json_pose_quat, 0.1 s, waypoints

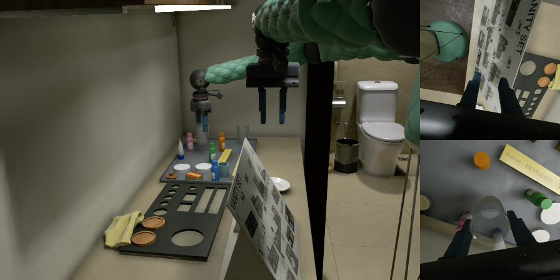R 714 -773 131, 0 0 -100, -40 92 0, 56. L 568 53 382, 0 0 -100, 97 -24 -1, 30. Base. Camera 740 921 620, -3 -95 -31, -100 5 -4
{"right": {"position": [0.714, -0.773, 0.131], "rotation": [0.000, -0.206, 0.979, 0.000], "gripper": 0.056}, "left": {"position": [0.568, 0.053, 0.382], "rotation": [0.003, -0.788, -0.615, 0.001], "gripper": 0.030}, "base": [0.000, 0.000, 0.000]}

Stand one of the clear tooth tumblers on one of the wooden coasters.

{"right": {"position": [0.738, -0.694, 0.171], "rotation": [-0.001, -0.206, 0.979, -0.001], "gripper": 0.049}, "left": {"position": [0.569, 0.054, 0.382], "rotation": [0.001, -0.788, -0.616, -0.003]}}
